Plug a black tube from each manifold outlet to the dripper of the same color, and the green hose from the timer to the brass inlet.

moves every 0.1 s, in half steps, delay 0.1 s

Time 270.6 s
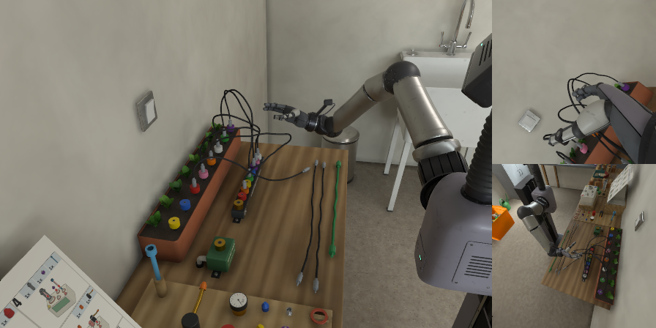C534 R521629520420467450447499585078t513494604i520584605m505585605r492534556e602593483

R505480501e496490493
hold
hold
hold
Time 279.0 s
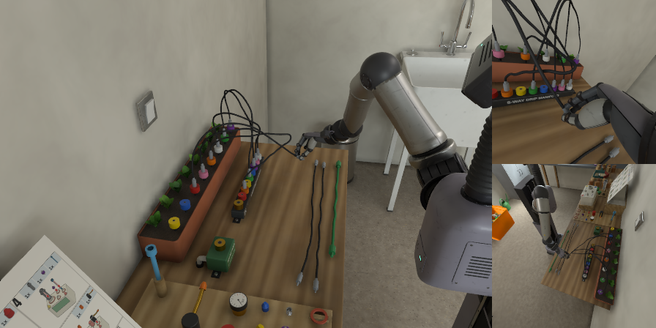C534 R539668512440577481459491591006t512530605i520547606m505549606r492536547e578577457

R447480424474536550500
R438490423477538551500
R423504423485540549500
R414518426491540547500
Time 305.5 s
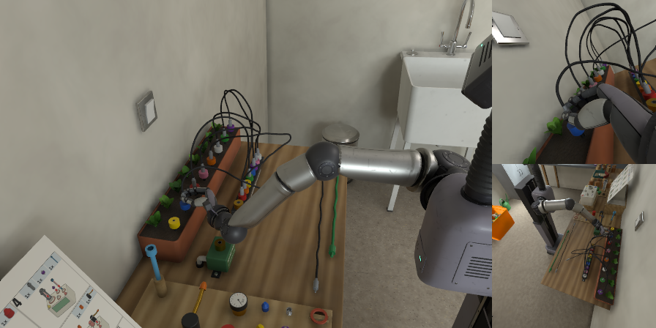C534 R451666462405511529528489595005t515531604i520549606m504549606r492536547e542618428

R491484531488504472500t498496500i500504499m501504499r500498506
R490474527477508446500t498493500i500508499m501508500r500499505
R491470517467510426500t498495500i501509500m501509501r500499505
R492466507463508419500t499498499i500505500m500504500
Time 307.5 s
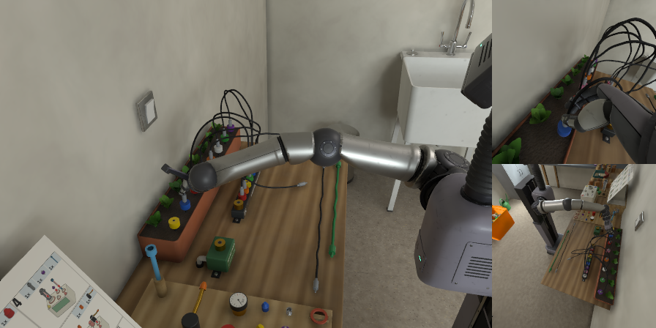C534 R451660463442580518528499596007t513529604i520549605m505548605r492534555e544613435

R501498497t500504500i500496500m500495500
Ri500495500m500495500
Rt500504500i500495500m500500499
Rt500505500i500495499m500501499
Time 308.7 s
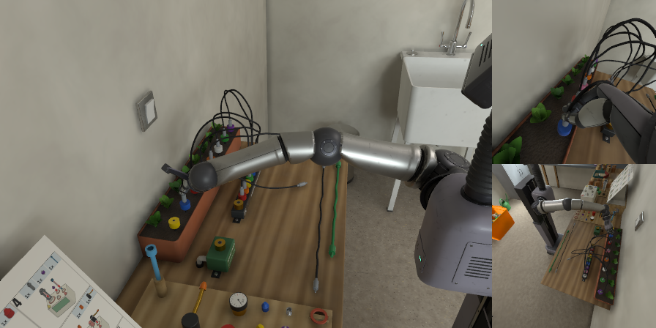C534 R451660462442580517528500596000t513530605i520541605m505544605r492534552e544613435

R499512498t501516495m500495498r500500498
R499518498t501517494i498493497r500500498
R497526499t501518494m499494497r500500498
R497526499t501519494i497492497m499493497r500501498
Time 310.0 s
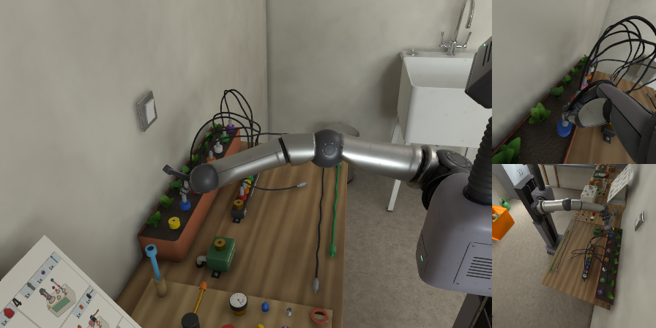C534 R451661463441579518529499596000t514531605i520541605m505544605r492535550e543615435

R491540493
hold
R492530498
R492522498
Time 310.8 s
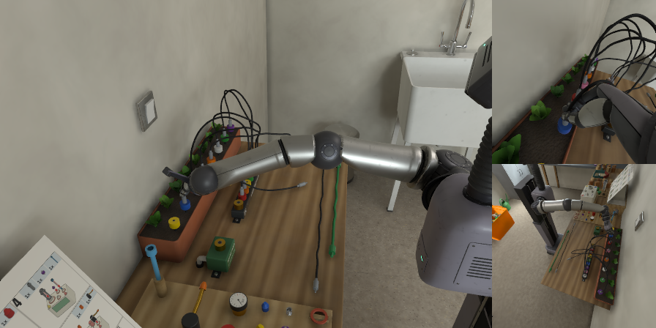C534 R451662462442579518529499596000t513531605i520541605m505544605r492535550e543615435

hold
hold
R493504511t500512497m500496499
R491496524t500506498i499500500m500500499r500500502
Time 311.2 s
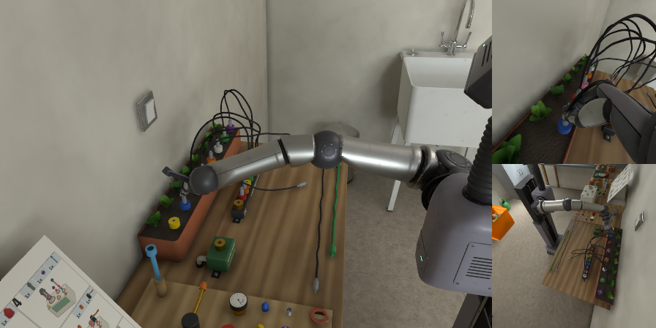C534 R451662462442580518528499596000t513531605i520541605m505544605r492535551e543615435

R494492525t499498499i500509500m500507500r500499504
R498492520t500492499i500513500m500512500r500499504
R506486510t501493499i500513499m500511501r500499503
R514480503502500503500t502495499i500508500
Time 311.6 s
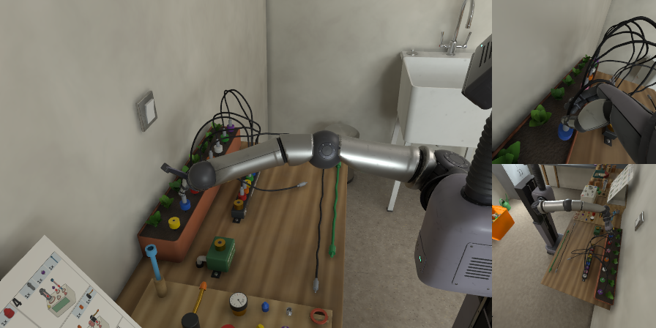C534 R450661465443580517528499596018t511522605i520553605m505554605r492534555e544615436

R526478493505500516500t502498499
R539482488510498529500t502500499e533410513
R555488483515496545500t501501500i500501500
R569492482518496557500t500501501
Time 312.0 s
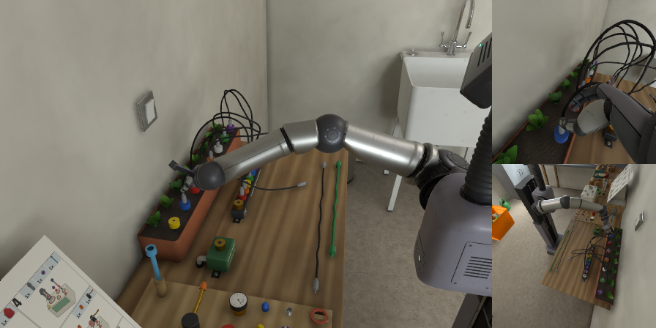C534 R455657464432570521527498596022t513521604i520556605m505556605r492533555e548602438

R584500480518490561500t499501501
R599506482517484560500t499501500
R619518489513472548500
R635530496507462531500
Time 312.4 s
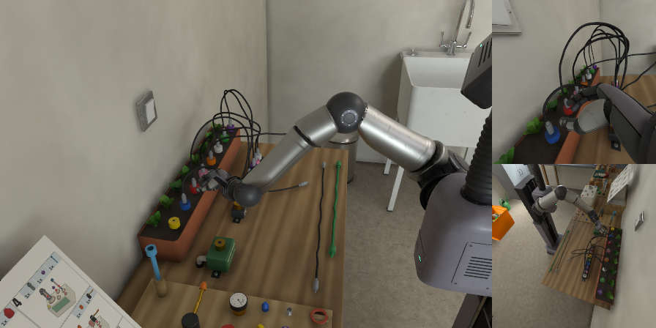C534 R469657461411541520520495598022t513522604i520557605m505556605r492533555e555589434

R644542507502454511500
R646548517498452492500
R643548536497458476500
R639544552499464468500
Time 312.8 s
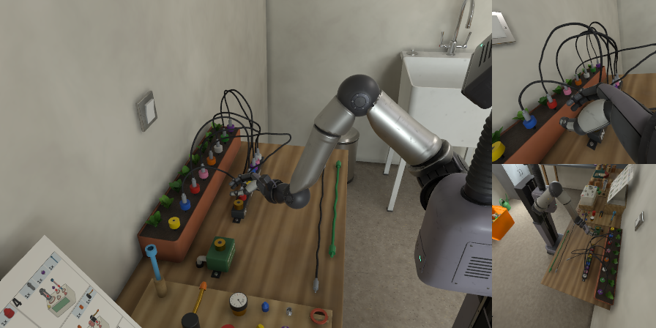C534 R493664464409541497495495600021t513522604i520557605m505556605r492533555e563582441

R630538573504472460500
R624532589509480457500
R615528599514486454500
R608526603517488450500
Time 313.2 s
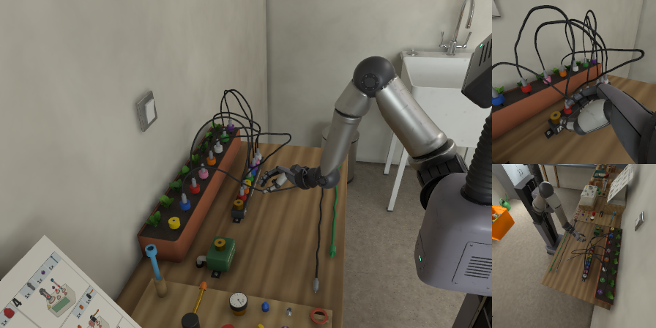C534 R514670477422561488480494598021t513522604i520557605m505556605r492533555e574577452

R598524602519490446500
R588524599520490444500
R578526595521490441500
R570526589518490438500
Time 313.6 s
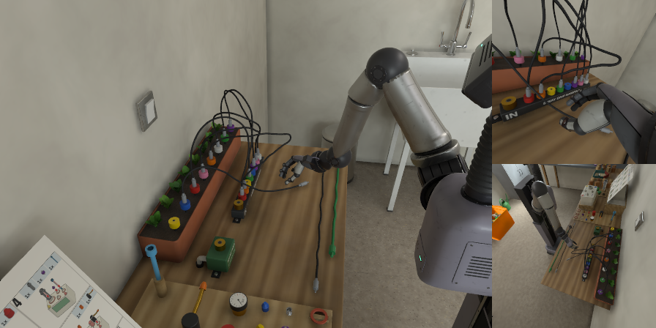C534 R530676494445583491471491595021t512522604i520557605m505556605r492533555e580575454

R561528582516492434500
R553528576516492434500
R545528567516494437500
R539526558514494442500
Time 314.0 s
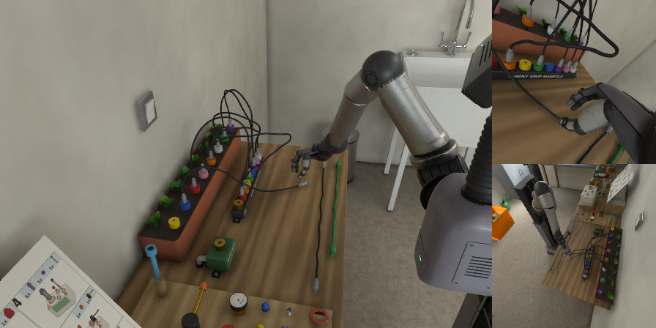C534 R541681508479598497464495593021t512522604i520557605m505556605r492533555e574577452

R530522545512496453500
R522516533507498465500
R513508518504500479500
R507502508503500489500
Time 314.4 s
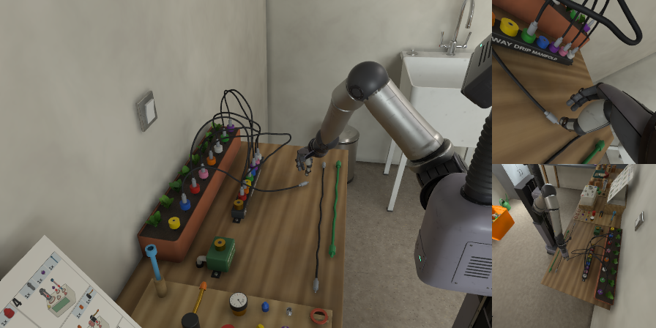C534 R546685515502600502462499592021t512522604i520557605m505556605r492533555e568581450

R503500501
hold
hold
hold
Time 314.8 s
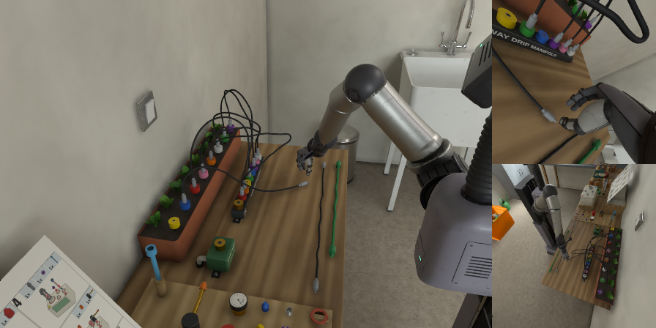C534 R546685515504600502462499592021t512522604i520557605m505556605r492533555e567582450

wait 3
R499498498
hold
hold
R497510495498498501500
R493520492499494503500
R487536489499490503500
R484546489499490503500
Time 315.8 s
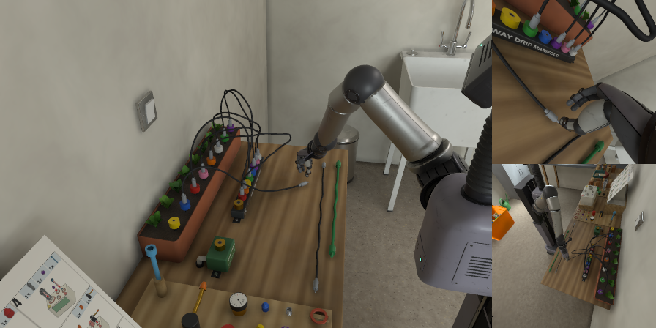C534 R545688514503600502459499591021t512522604i520557605m505556605r492533555e565584451

R485550490498492501500
R491546493498494501500
R496536498
R501526497
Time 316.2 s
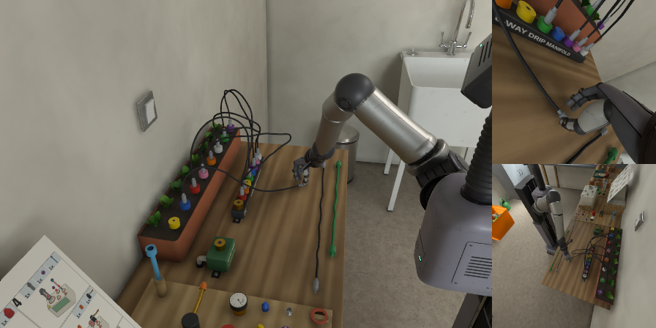C534 R543696513502600501456500590021t512522604i520557605m505556605r492533555e562589454

R501514497
hold
R501502497
hold
Ri500499500
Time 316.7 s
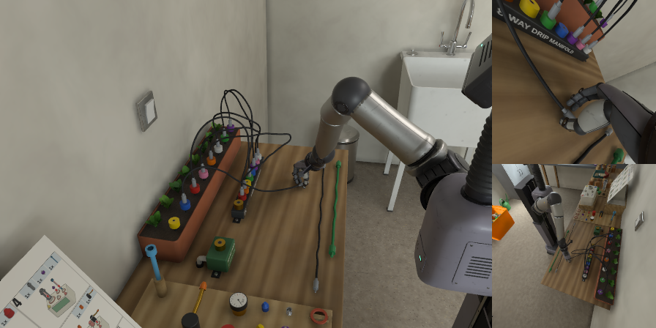C534 R543698513502600501455500590021t512522604i520556605m505556605r492533555e561591454

hold
Rt500504500i500495500m500495500
hold
Rt500504500i500495500m500495500
Rt500504500i500494500m500495500
Rt500504500i500494500m500495500
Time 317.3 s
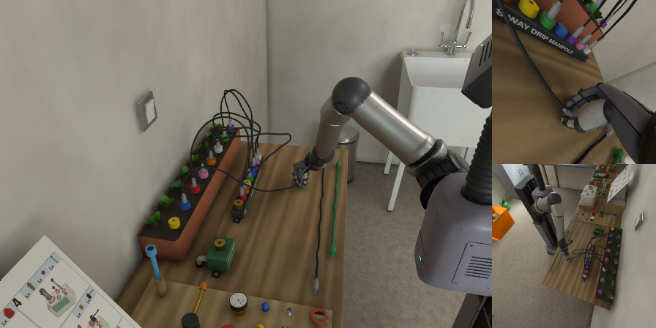C534 R543697513501600501456499590012t513526604i520553606m505550606r492533555e561591454

Rt500502500i500493499
Rt500499500i500492499m500500499
Ri500493499
Rt500505499i499497499m500496499
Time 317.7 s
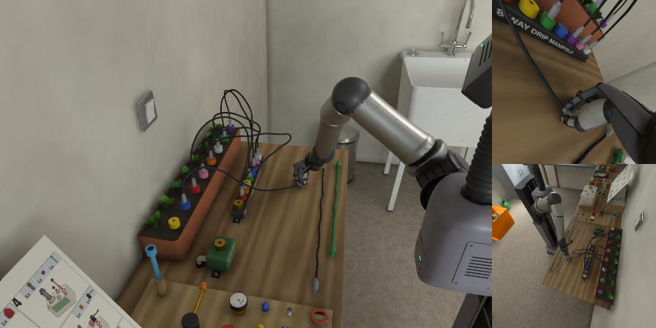C534 R543697513502600501455500590009t512526605i521546606m505550605r492533555e561591454

Rt501515496i498495497m499492497r500501498
Rt502522492i497492496m499489495r500500497
Rt503523491i497490496m499489495
Rr500500498
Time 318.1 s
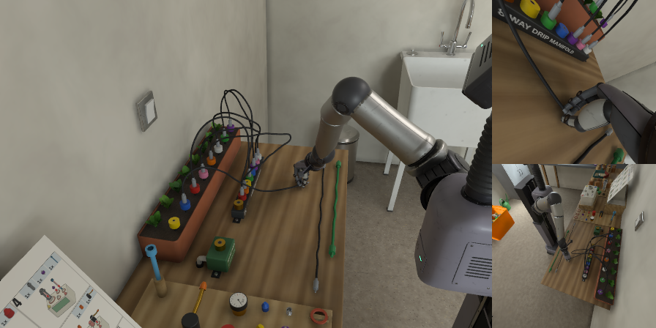C534 R543698513502600501455500590006t512528604i519546605m505548605r492534553e561591454

Rr500500498
Rr500500498
Rt503522491r500500498
R498492501499500503500
R492478502496500509500m500489494r500500498
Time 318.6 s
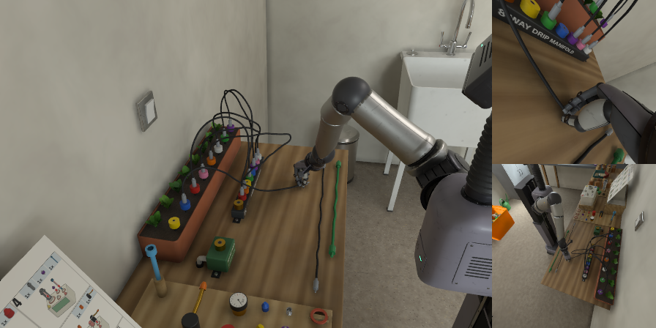C534 R543697513502600501455500589006t512528604i519546605m505548605r492534550e561591454

R485454507496500521500e544464518
R477432509497502537500
R471426510499502549500r500501499
R467434511501504560500
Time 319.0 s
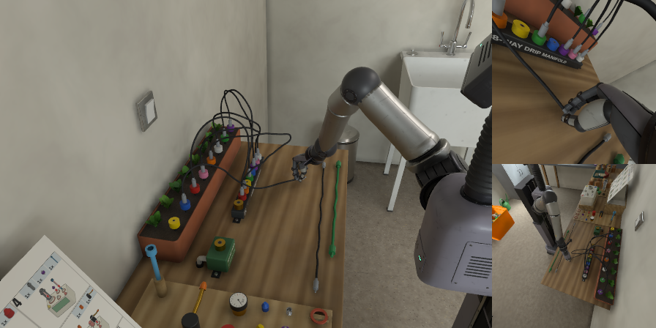C534 R539689515484599499456494590006t512528604i519546605m506548605r492534548e570584458

R465450512504506565500
R465462512507508566500
R465470512507512566500r500501499
R465474512504514565500
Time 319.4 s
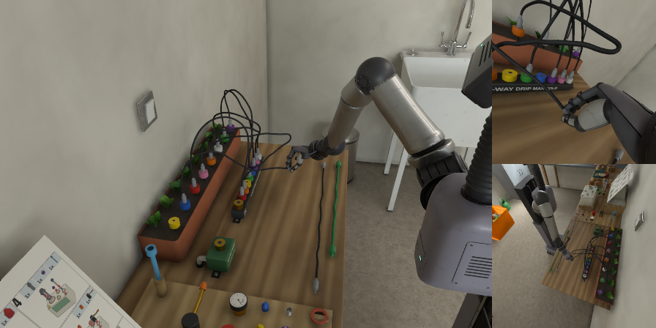C534 R532681517450586503466476591006t512528604i519546605m506548605r492535548e578584465

R465478512500516566500
R464480514495518566500
R464482514490520564500
R464486514484520563500t502519493i499491496m499490495r500501500
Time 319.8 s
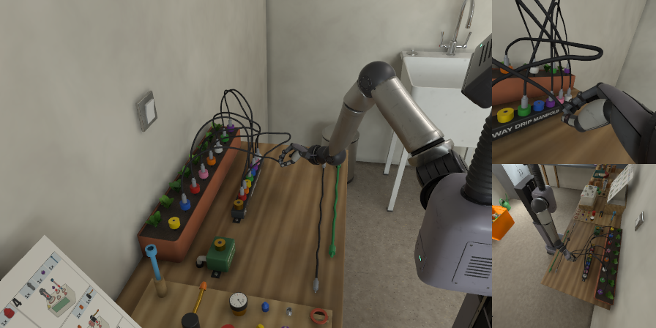C534 R525677520422562509486469594006t512528604i519546605m506548605r492536547e583591475

R462488514480520561500t502516495i499492497m499491496
R459492513476520561500
R450494514472520559500
R438500516470522555500t502517494e491568528
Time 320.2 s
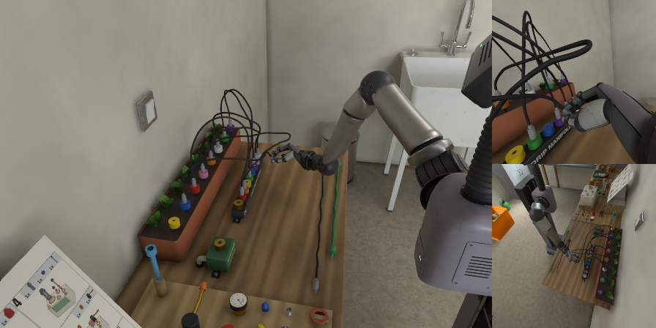C534 R517675522407533513506480598006t512527605i519545605m506548606r492537547e586601483

R426506517473520549500
R423518516482516544500
R437524512493510535500
R459526506501504525500t503519493i499492496m498490495
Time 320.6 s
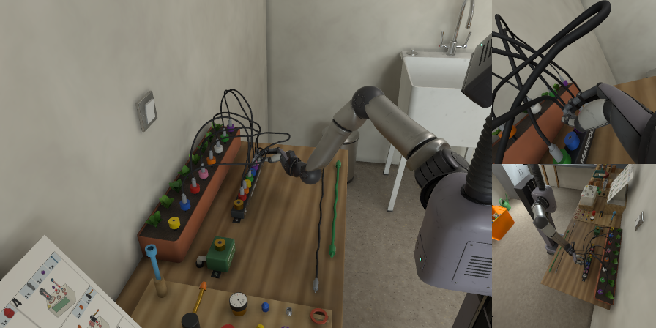C534 R505676526402510519519495598006t512528605i519545605m506548606r492537547e580613485

R479518501505500516500t503517494i499493497m498491496
R492510498505500509500
hold
hold
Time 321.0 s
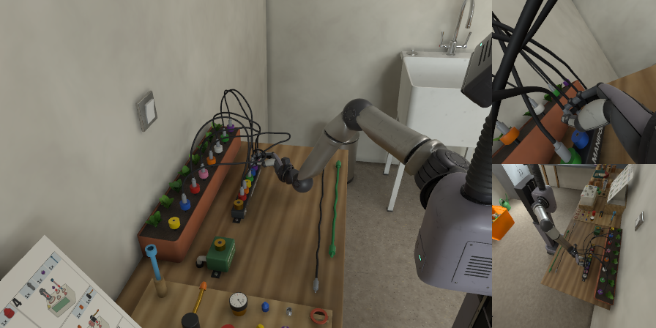C534 R503679526402502520520493598006t512528605i520545605m505548606r492537547e577619484

Rt502519493i498492497m500490495
hold
R501500497499498498500m499489495
R499498494494498494500t503520493m499489495
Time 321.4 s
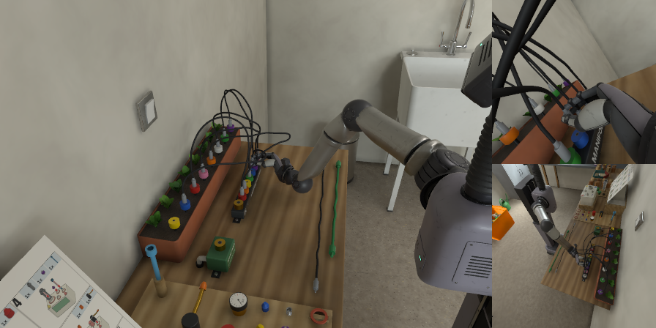C534 R503679526402502520520493598006t512528605i520545605m505548606r492537547e577619484

R497500490487496489500
R493500488485496486500t503522492i498491496m499488494
R495502487484494484500
R496504489488496488500t503522491
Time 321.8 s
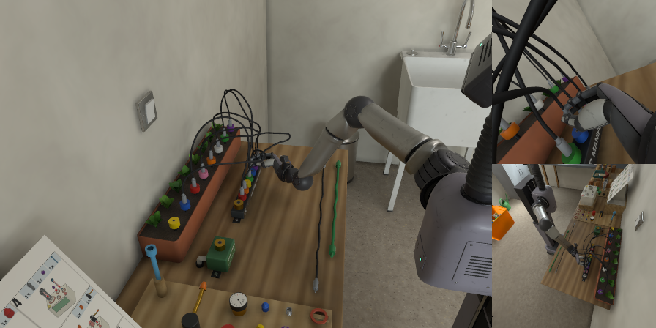C534 R502680525402510517517500598006t512528605i521545605m504548606r492537547e578616484

R499506494t503523491i497491496
R501508497
R499508498
R501510497
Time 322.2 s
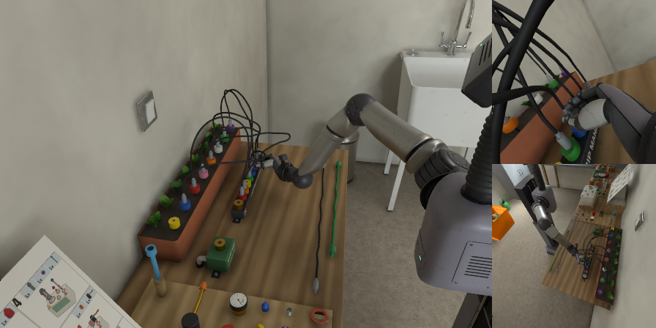C534 R502681524402513516517502599006t512528605i520545605m504548606r492537547e578615484

R500512496
R500514496
R497516495
R497516495
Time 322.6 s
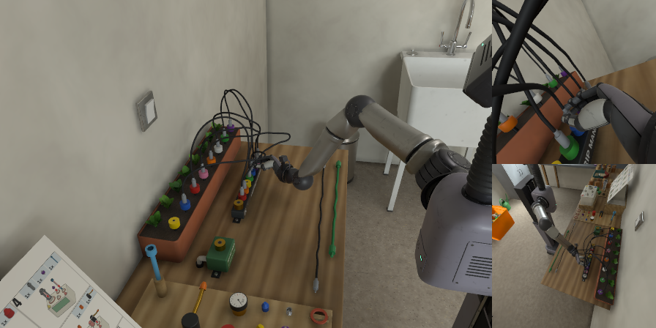C534 R502682524402512516517502599006t512528605i520545605m504548606r492537547e577616484

hold
hold
hold
R500514496
R499518494
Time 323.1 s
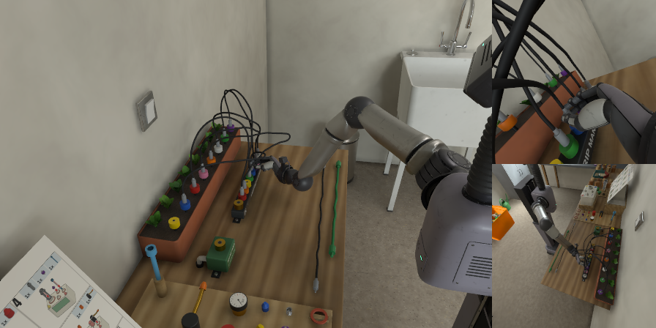C534 R501682524402512516517502599006t512529605i520546605m504548606r492537547e577617484

R499522494
R499524494
R499528494
R496528493
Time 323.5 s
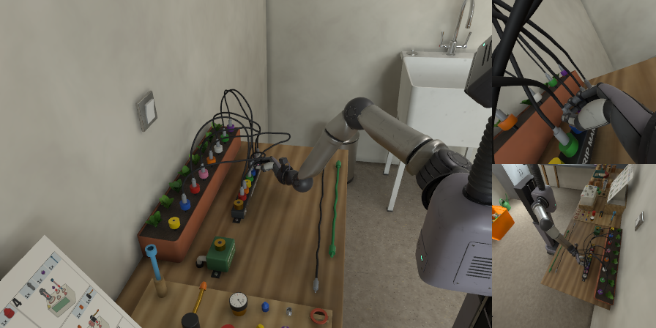C534 R501683524402511517517501599006t513529604i521547606m504549606r492537547e576618484

R496528493
R497526495
R500520496
R501512497
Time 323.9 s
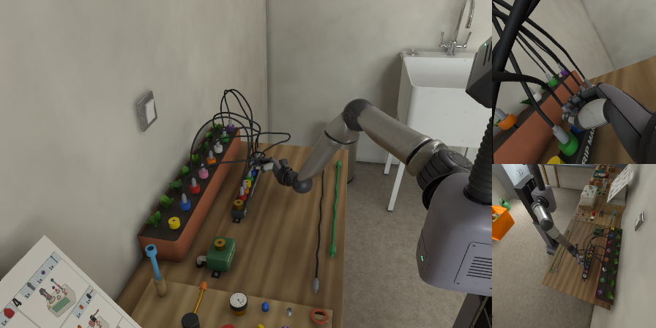C534 R501684524402511517517501599006t515531604i522548606m504550607r492537547e576619484

R499508498
R500504500
R500502500
hold
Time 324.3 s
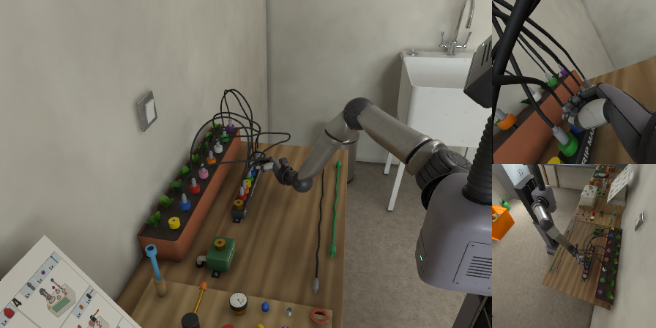C534 R501683524402512516517501599006t514531604i521548606m504550607r492537547e577617484

R501502497
hold
hold
hold
R502498508t501518493i497489496m501487494r500499500
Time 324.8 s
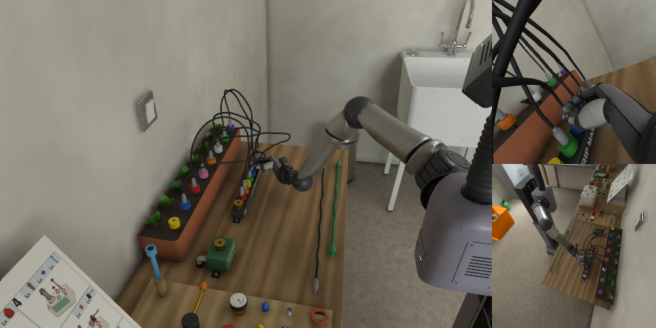C534 R501683524402513516517502599006t514530604i521548606m503550607r492537547e577617484

R505492516497500495500t500508497i498497498m501494496r500498503
R503480517496502470500t499497499i499505499m501503498r500500505
R500468512493504441500t499494500i500509500m501508499r500498507
R495460508491504419500t499495500i500510501m501511501r500499506e475382438
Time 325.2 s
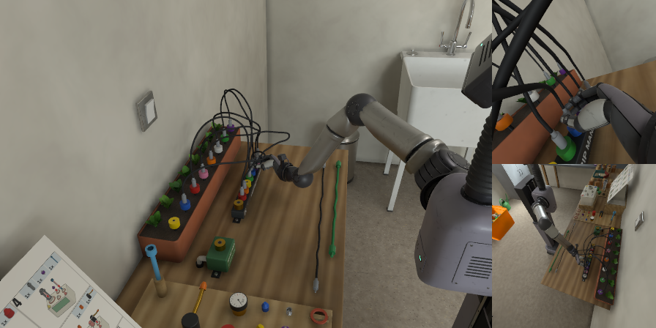C534 R502682526405527516517502598013t512524605i520551605m505547603r492535552e579611483

R493456504491504415500i500505501m501513503
R494464501492502437500m501512502
Rt501500499m500503501
Rt501501500i501502500
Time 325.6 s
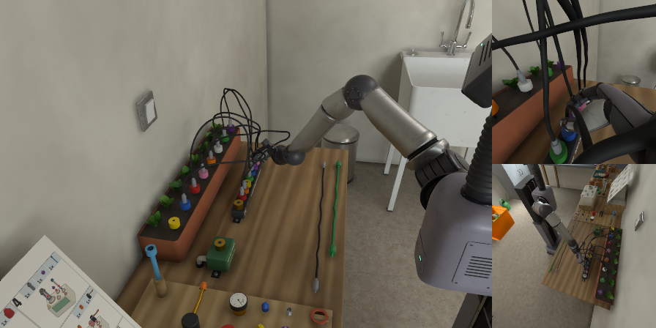C534 R502678526423561515519500598023t512521605i519555606m505559605r492534556e572596471

Rt500501500m500498501
Rt500502500m500498500
R499496498
hold
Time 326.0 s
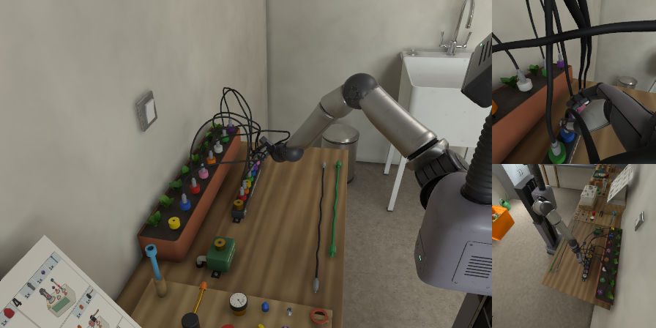C534 R502678526423562515519500598022t512521605i520555605m505557606r492534556e571595470

Rt501503500i501503500
Rm500499500
hold
Rt501502499
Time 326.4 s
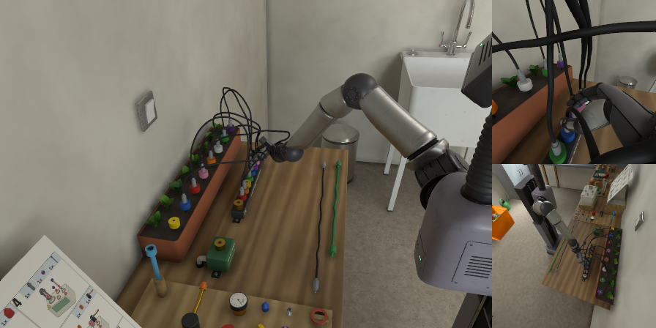C534 R502678526423562515519500598021t512522605i520556605m505556606r492534556e571595470

Rt500505499i501501500m500497499
R499498491500498500500t500506500i500497501m500494500
R498498485499494498500t500505500
R497500483t500505500i500496500m500495500
Rt500505500i500494500m500494500
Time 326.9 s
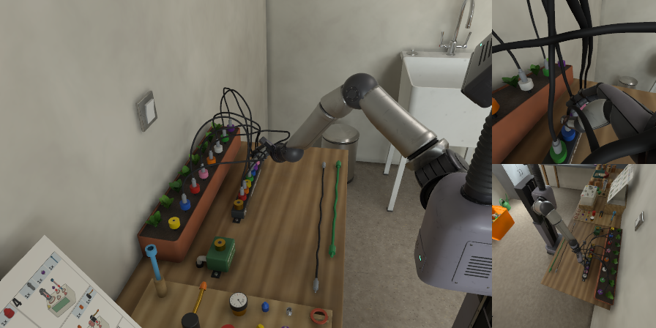C534 R501677525423563514518500598012t512527605i520553606m505551606r492534556e572595470

Rt500505500i500494500m500494500
Rt500505500i500494500m500495500
Rt500506500i500493500m500498500
Rt500507499i500494499m500499499
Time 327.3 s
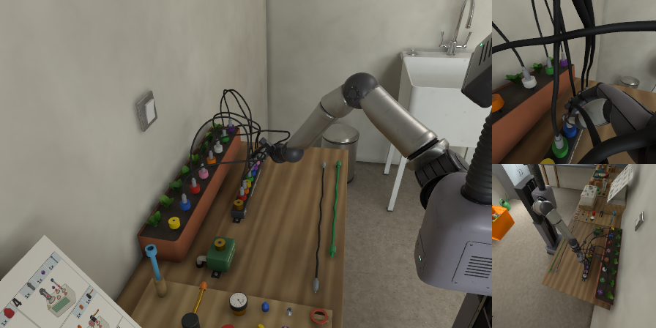C534 R501678524423563513517500599003t512531605i520546606m505546606r492534556e572595470

Rt500506499i500493498
Rt500506498i499497499m500495498
Rt501511496i499496499m499492497r500500498
Rt501515495i498495498m499490496
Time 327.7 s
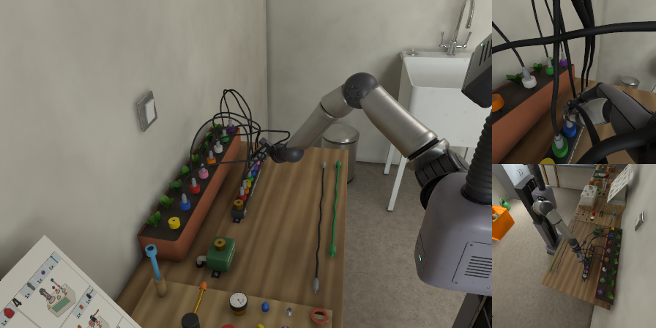C534 R501678524423563513517500599000t512533605i520542605m506547606r492534555e572595470

R499502498t502517493i498494497m499490495r500500497
R496508498t502518493i498494497m499490495
R496514498r500500498
R496520498r500500498
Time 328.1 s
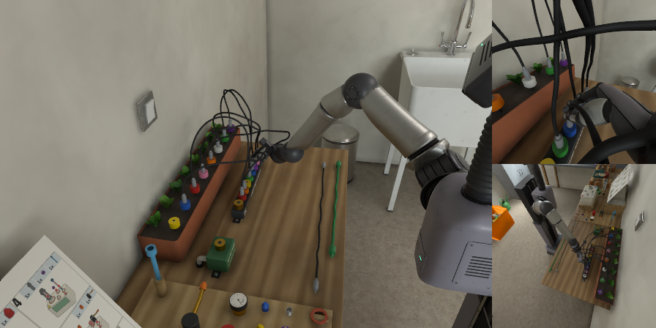C534 R501678524423563513517500599000t512534605i520541605m505547606r492534552e571595470

R496522498r500500498
R496522498r500500498
R497520499499500498500r500500498
Rr500500498
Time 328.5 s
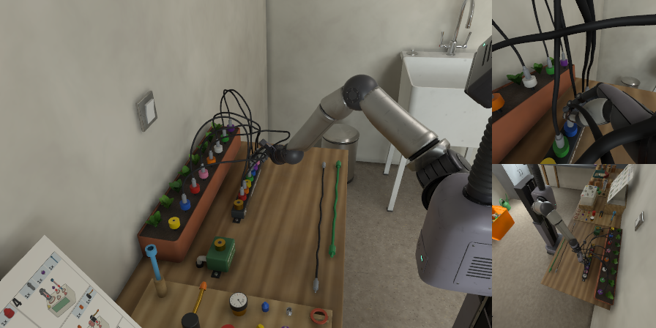C534 R501678524423562514517499599000t513534605i520540604m505547606r492534550e571596471

Rr500501498
hold
hold
R495522496
R494526494r500501499
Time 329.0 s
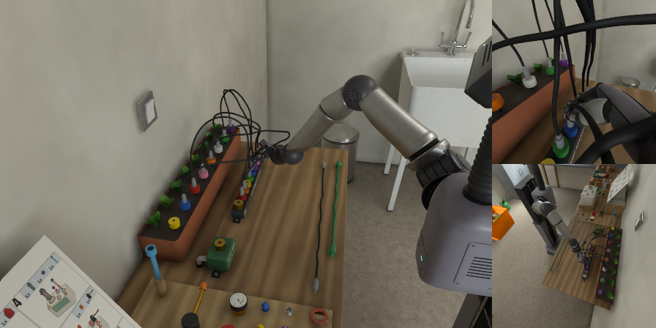C534 R501678524423562514517499599000t513534605i520540604m505547606r492535548e571596471

R494530494
R495532496
R496532498
hold
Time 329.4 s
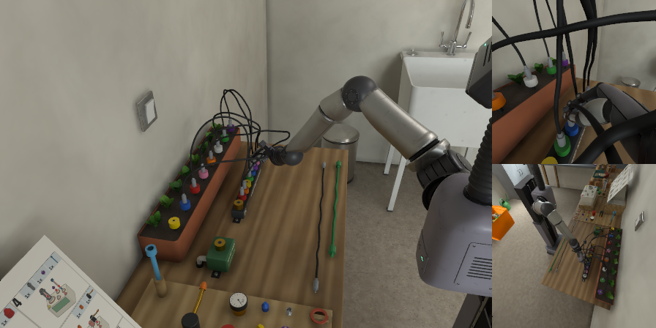C534 R500679524422561514517498599000t513534605i520540604m506548606r492536547e570597471

R499524498
R500518500
R500514500
hold
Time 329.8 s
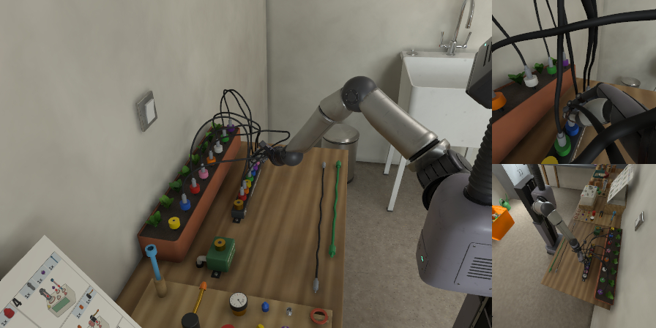C534 R500679524423562514517499599000t513534605i520540604m506548606r492536547e570597470

hold
hold
R499522498
R498526497
R498530497
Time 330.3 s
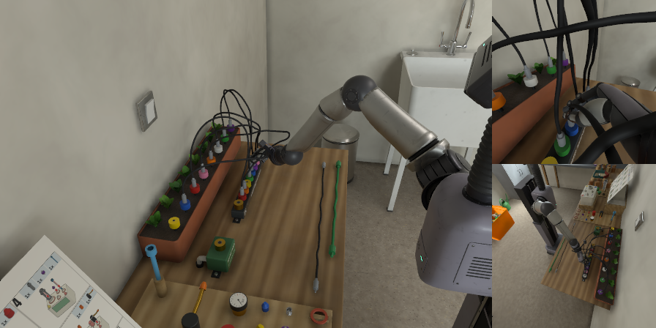C534 R500679524423562514517499599000t513534605i520540604m506548606r492536547e570597471

R498534497
R496534498
hold
hold
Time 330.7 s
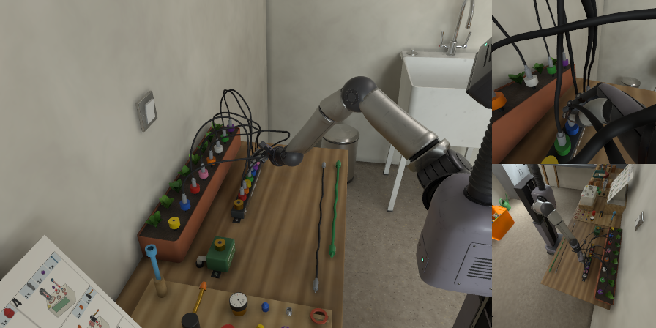C534 R500679523422561515517498599000t513534605i520540604m506548606r492536547e570598471

R498534501
hold
R500532500
R502532499
